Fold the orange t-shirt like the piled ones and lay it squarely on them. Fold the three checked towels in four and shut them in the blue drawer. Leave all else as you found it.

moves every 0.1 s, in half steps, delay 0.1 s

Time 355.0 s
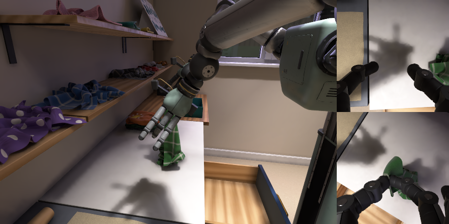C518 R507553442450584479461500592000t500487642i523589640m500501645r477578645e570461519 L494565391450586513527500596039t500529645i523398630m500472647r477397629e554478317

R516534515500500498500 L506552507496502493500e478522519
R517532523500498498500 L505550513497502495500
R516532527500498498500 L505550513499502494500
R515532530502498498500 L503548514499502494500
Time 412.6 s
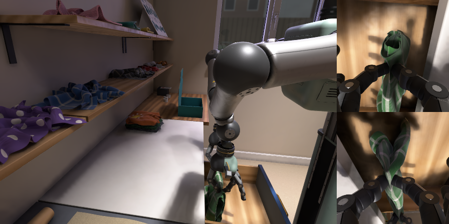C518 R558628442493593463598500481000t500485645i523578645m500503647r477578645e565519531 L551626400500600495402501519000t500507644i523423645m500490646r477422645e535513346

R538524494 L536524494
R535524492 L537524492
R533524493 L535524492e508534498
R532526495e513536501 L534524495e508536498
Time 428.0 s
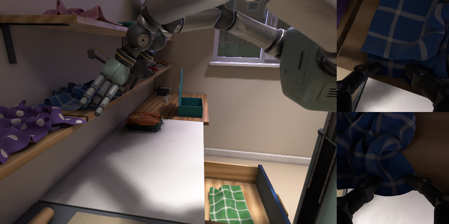C518 R454545442441581497501504600033t500474645i523603629m500524646r477601631e558472484 L445543401443582494490500599033t500526645i523397629m500476647r477397629e539469355

hold
Rr500502498
hold
Rm500501500r500503497 Lt500501501
R504510499t500504500m500497500r500502498 Lt500497501m500504500
R503510497t500506499m500496500 L503504503t500496500m500506500
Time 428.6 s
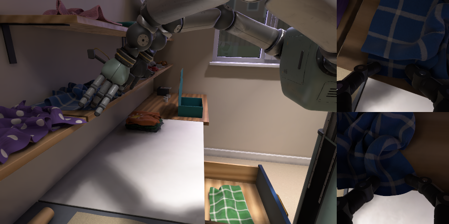C518 R454545442441581497501504600034t500473645i523603629m500524646r477601630e558472485 L445544401443582494490500599033t500526645i523397629m500476647r477397629e539469355

R503510495r500501499 L503504505t500495500
R503510495t500506499m500496500 L501504506t500494500m500506500
R503510495t500505500m500496500 L501504506t500495500m500506500
R503510495m500496500 L501504506t500495500m500506500
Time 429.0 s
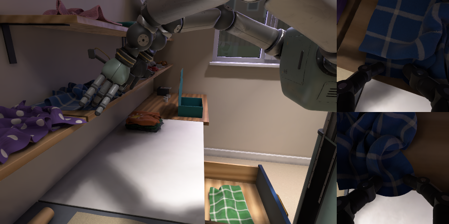C518 R454545441441581497501504600027t500477645i523603629m500521646r477602630e558472484 L445543402443582494490500599023t500522645i523397629m500482647r477397629e539469356

R503510495t500504500m500496500 L501504504t500495500m500506500
R503510495t500505500m500496500 L503504503t500495500m500506500
R503508495m500496500 L503504503t500495500m500506500
R503508495t500504500m500496500 L501504504t500495500m500506500
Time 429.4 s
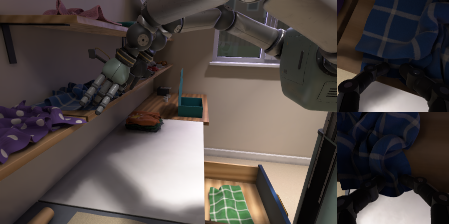C518 R454545440441581497501505600018t500482645i523603629m500517646r477602629e558473483 L445543403443582494490500599011t500517645i523397629m500489647r477397629e539469357

R503508495t500504500m500496500 L501504506t500495500m500506500
R503508495t500504500m500496500 L501504506t500495500m500506499
R503508495t500504500m500496500 L501504504t500495500m500506499
R503508495t500504500m500495500 L501504504t500495500
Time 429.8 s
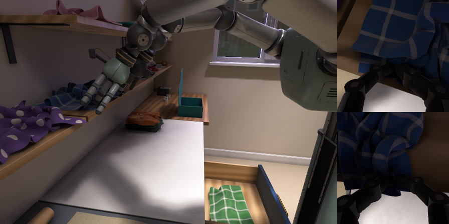C518 R454545439441581497501505600011t500486645i523603629m500514647r477602629e558473483 L445543404443582494490500599000t500512645i523397629m500496647r477397629e538469358

R503508495t500504500m500495500 Lt500495500
Rt500504500m500494499 Lt500495500
Rt500504500m500493499 Lt500494499
R504510499t500503500m500493499 L502506500t500493499
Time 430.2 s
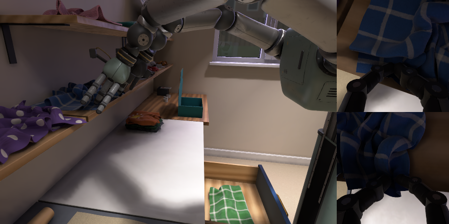C518 R454545438441581497501505600006t500489645i523603629m500512648r477602630e558473482 L445543404443582494490500599000t500509646i523397629m500496648r477397629e538469359

Rt500506497i500499501m500489495 Lt500493499
Rt500519490i500495504m500470483r500498502 Lt500492496i500501501m500514494r500501501
Rt500530482i500494505m500457468r500495504 Lt500480488i500504503m500532480r500504504
Rt500532479i500494505m500455463r500492506 Lt500470479i500506505m500545463r500506505
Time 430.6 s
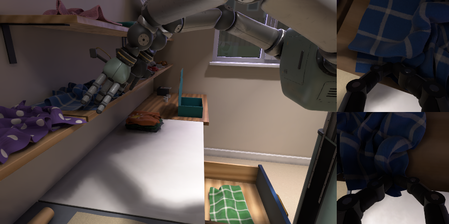C518 R454545439441581497501505600000t500491644i523600631m500509647r477601630e558473482 L445543405443582494490500599000t500507646i523398629m500495648r477398629e538469359

Rt500530480i500494505m500455464 Lt500467477i500506505m500548458r500506505
Ri500494505 Li500506505r500506505
Ri500493505r500494505 Lt500469479i500506505r500506505
R503508497i500493504r500494505 L502500498i500507504r500507505
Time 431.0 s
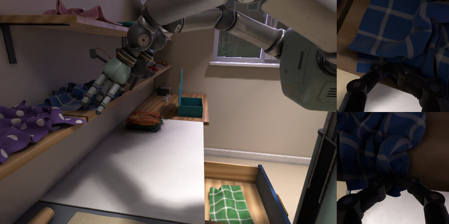C518 R454544439441581497501504600000t500492644i523593637m500509646r477599632e558473482 L445543405443582494490500599000t500505644i523405635m500496648r477404635e538469359

R505502497i500494504 L502494498i500507504
R508492498i500493504 L503486497i500507504
R510482500i500493504r500494505 L507476496i500507504r500504502
R515476503i500496502r500493505 L513472495500502502500i500506504r500505503
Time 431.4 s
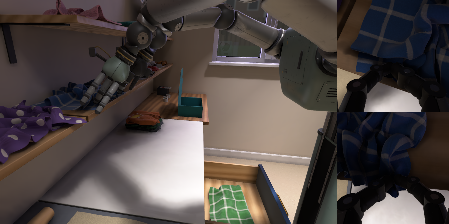C518 R455544438442581497501504600000t500492644i523585642m500509646r477595636e558472482 L445542404443582494490500599000t500505644i523413640m500496648r477411640e539469358

R520476506500500500500t500525485i500496502m500460472r500493504 L519474494500504502500i500506503r500505503
R524480507504502499500t500520489i500495502m500467479r500494504 L523480491500504500500i500506503r500505502
R525482511t500515493i500495502m500475486 L526486488500506500500r500503501
R525488513504502499500t500514493m500476487r500502499 L528492486500506500500t500498500i500493497m500504497r500497498
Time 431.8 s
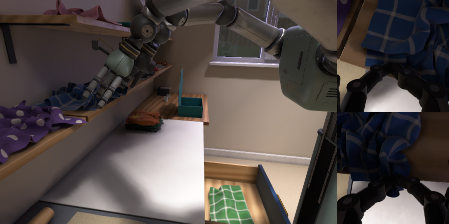C518 R458539439442582499502503600000t500492644i523579645m500509646r477584643e560468484 L449537402442582496493500600000t500505644i523421644m500496648r477418643e541466354

R526492517504504499500i500498501r500504498 L527492484500506500500i500486492r500489494
R523494513504502499500i500499500 L526492486t500498499i500486492r500488493
R519496512504502499500 L522496489500504498500t500491496i500501500m500515492r500501500
R514496509i500501499 L515498495t500491495i500507504m500516492r500507504
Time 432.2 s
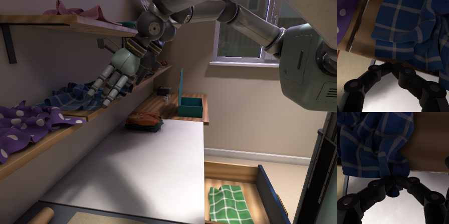C518 R463538442443582502504500600000t500492644i523576646m500509647r477586642e561464487 L454536398442582498496500600000t500506645i523408638m500493648r477408638e544464347

R507498505 Lt500494497i500507504m500512494
Lt500499498i500507504m500505497r500507504
Rr500503498 Lt500499499i500503502r500503501
Li500498499r500498499
